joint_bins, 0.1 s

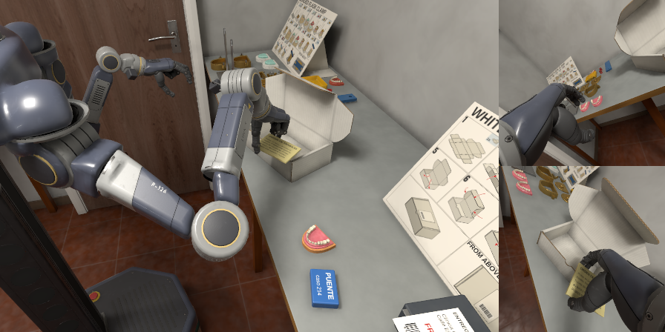R joints 47 69 -64 101 58 -84 22, 532 -175 115, -1 0 -100, 94 34 0, 69, tips 16 6 124, 24 90 125, 7 90 125, -10 43 56, -22 42 51. L joints 62 21 -44 133 29 -80 -2, 466 253 134, 47 -4 -88, -88 8 -47, 60, tips 15 -10 124, 24 -84 125, 6 -85 125, -10 -40 66, -21 -39 59. Torso joints 533. Base. Camera 123 -757 598, 40 67 -62, 84 -54 -3

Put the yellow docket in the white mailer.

112 132 128 115 116 125 148 144 128 128 128 128 128 128 128 128 128 128 128 128 128 128 128 128 128 128 128 128 128 128 159 128 128 128 128 128 128 128 128 128 128 128 128 128 128 128 128 128 128 128
